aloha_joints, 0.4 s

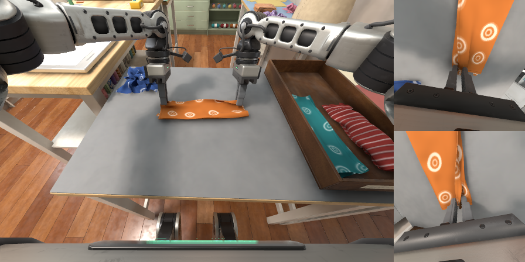R joints 91 23 -96 64 -74 99 -49, 496 -147 25, -32 1 -95, 95 0 -32, 12. L joints 99 16 -112 61 -61 92 -49, 497 114 27, -32 1 -95, -95 -2 32, 11. Torso joints 287. Base. Head 0 53. Camera 114 0 352, 61 0 -80, 0 -100 0
[1.729, 0.278, -1.948, 1.063, -1.062, 1.611, -0.851, 0.10, 1.591, 0.401, -1.676, 1.113, -1.293, 1.734, -0.855, 0.11, 0.287, 0.000, 0.000, 0.000, 0.001, 0.920]

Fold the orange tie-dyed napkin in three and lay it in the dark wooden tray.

[1.764, 0.330, -1.957, 1.193, -1.136, 1.491, -0.785, 0.26, 1.612, 0.454, -1.676, 1.234, -1.362, 1.640, -0.799, 0.25, 0.287, 0.000, 0.000, 0.000, 0.001, 0.920]
